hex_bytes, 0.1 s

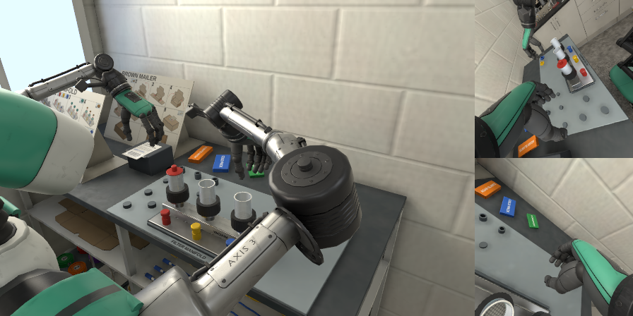R 14 408 735, 0 100 1, 57 -1 82, 28, tips 15 25 125, 21 68 125, 3 68 126, -13 68 121, -28 70 109. L -285 377 877, 0 100 1, -91 0 42, 70, tips 15 -4 125, 21 -89 125, 4 -90 126, -13 -90 122, -27 -90 109. Base. Camera 564, -1 45 89, 100 2 0

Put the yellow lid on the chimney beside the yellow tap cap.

6F189F871800800800B5F800800800800800800800800800800800800800800800800800800800800800464800800800800800800800800800800800800800800800800800800
